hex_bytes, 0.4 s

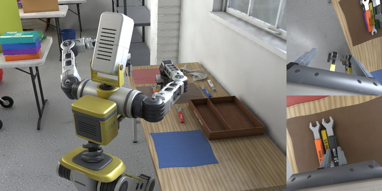R 128 830 1652, -5 95 30, 99 0 17, 20. L -136 669 1577, 0 100 0, 88 0 -47, 110. Base. Camera 866, 0 47 89, 100 0 0

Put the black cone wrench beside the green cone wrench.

7ED7FE84B800800800AE7800800800800800800000800800800
